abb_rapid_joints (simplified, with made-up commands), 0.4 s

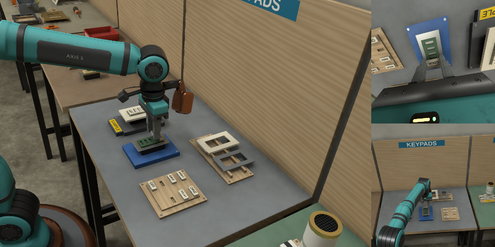R joints 35 -12 114 0 78 -18, 441 -268 77, 0 0 -100, 29 96 0, 33. Camera -109 -909 670, 61 57 -55, 70 -72 4
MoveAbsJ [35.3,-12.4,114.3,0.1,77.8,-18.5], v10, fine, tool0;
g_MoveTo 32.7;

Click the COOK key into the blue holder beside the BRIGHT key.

MoveAbsJ [35.3,-12.3,115.0,0.1,76.9,-18.5], v20, fine, tool0;
g_MoveTo 22.7;
